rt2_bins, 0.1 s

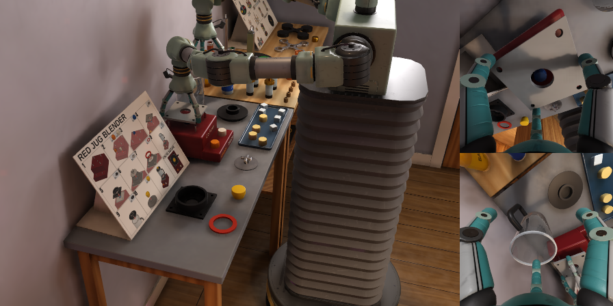R 605 -260 229, 0 0 -100, -42 91 0, 138, tips 0 -77 147, 67 39 147, -67 39 147. L 606 25 147, 0 0 -100, -6 -100 0, 142, tips 0 80 147, 69 -39 147, -68 -39 147. Base. Camera 57 1598 1084, 20 -81 -56, -97 -23 0

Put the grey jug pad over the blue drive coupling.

0 128 128 128 128 128 128 7 128 128 128 128 128 128 128 128 128 127 129 127 128 128 128 25 128 128 128 128 128 128 128 128 128 128 128 128
